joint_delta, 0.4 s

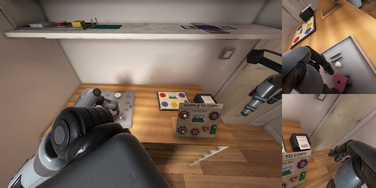R joints 95 50 -57 102 -108 96 -111, 505 13 389, 0 0 -100, 100 0 0, 96, tips 17 -13 122, 29 106 123, 6 107 125, -18 107 121. L joints -49 16 49 127 81 -82 -62, 170 501 39, 1 0 -100, -89 45 0, 16, tips 17 -24 123, 26 -69 125, 6 -44 75, -13 -40 66. Torso joints 685. Base. Head 54 44. Camera 98 66 623, 42 58 -70, 81 -59 0

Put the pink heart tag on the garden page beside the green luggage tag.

R501498499498500500500500 L503495484487489509485502t500502500i500499500m500500500r500500500 B500500500
